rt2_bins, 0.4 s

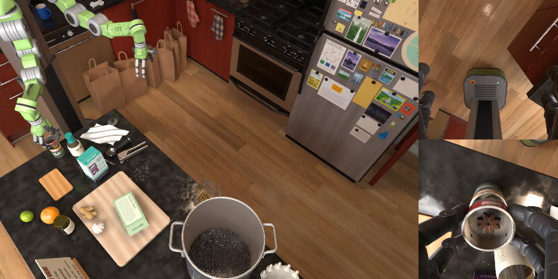R 293 -547 118, 1 1 -100, 27 96 1, 40, tips 19 -27 145, 18 28 146, -18 28 146, -18 -27 146. L 635 -18 221, 0 0 -100, 0 -100 0, 126, tips 18 74 147, 18 -74 147, -18 -74 147, -18 74 147. Base. Camera 1233 -1288 1324, -10 60 -79, 98 19 2

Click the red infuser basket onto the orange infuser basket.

0 128 128 125 128 128 129 204 128 128 128 128 128 128 128 128 128 128 128 128 128 128 128 128 128 128 0 128 128 128 128 128 128 128 128 128 128 128 128 128 128 128
